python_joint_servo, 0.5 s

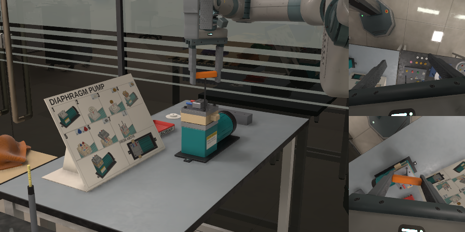R joints 82 45 -77 127 -91 99 -45, 483 -195 282, 1 0 -100, 81 59 1, 79. L joints 8 121 13 117 127 -93 30, 377 461 532, 0 0 -100, 0 100 0, 128. Torso joints 809. Base. Camera 205 1347 640, 23 -93 -30, -97 -24 0
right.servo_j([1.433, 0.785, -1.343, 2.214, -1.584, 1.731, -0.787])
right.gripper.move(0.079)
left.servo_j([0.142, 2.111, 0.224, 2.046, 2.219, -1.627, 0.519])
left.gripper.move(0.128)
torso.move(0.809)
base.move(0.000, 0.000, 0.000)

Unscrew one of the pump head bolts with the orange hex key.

right.servo_j([1.437, 0.782, -1.349, 2.205, -1.575, 1.734, -2.056])
right.gripper.move(0.069)
